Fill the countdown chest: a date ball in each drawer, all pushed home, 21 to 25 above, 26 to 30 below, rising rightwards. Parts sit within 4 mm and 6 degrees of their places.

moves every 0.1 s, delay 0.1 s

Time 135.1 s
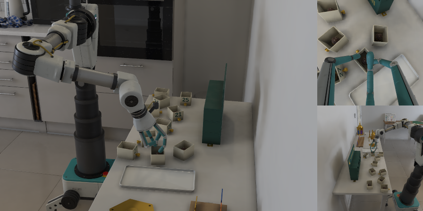C525 R499704587533591524538510408046t500458699i503502698m537479637e387608579

R518484522
R527495532
R535501540
R535498541
R530493535
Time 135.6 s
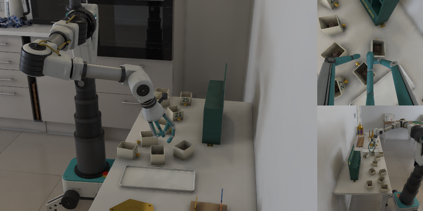C525 R508699598533591524538510408046t500458699i503502698m537479637e394608578

R520491524500500500500
R510493514
hold
hold
hold
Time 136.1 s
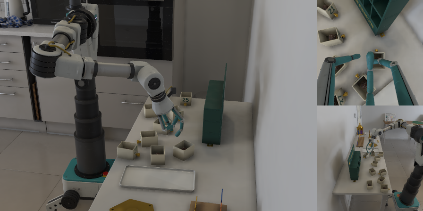C525 R515697606533591524538510408046t500458699i503502698m537479637e402609577

hold
B496500500
B485500500
B469500500
B456501500
B448501500
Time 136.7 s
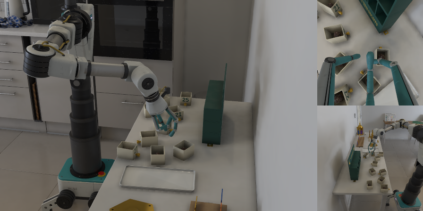C525 R506698606533591524538510408046t500458699i503502698m537479637e395609577

B447501500
B452501500
B462501500
B476500499
hold
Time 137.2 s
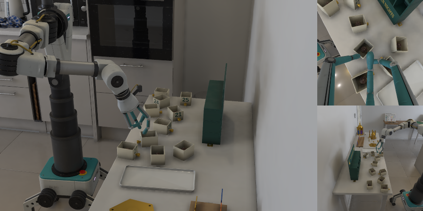C525 R481697609533591524538510408046t500458699i503502698m537479637e370609580

hold
hold
hold
hold
hold
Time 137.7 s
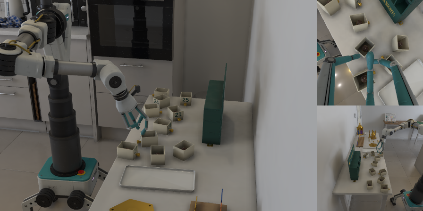C525 R480697609533591524538510408046t500458699i503502698m537479637e367609580

hold
R506499498496504502500t500504501i509505502m476513544
R514498494491508504500t500509501m451528563
R523495492484516509500t500512500
R528492492478523513500t500513500
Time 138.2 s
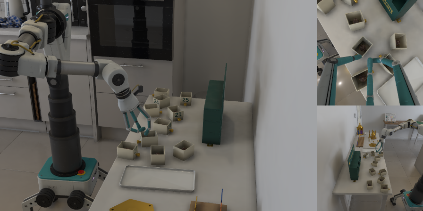C525 R483698607531593517533506406021t500464700i511506699m503498691e370609580

R528491492476525514500t500513500m493504503
R525493493478523514500t500512500
R517501495483517510500t500504498i496498498m504498498
R510509497489512507500t500514494i481489491m520489491
R503510499t500504500i501501500m499501500
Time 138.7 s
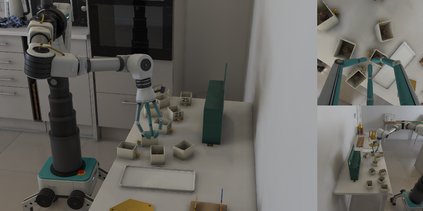C525 R492697601514597482504482402014t500481698i509505698m491505698e395613583

R500506500497503502500t500499502i507504503m493504503
Rt500497503
hold
hold
hold
R504503500
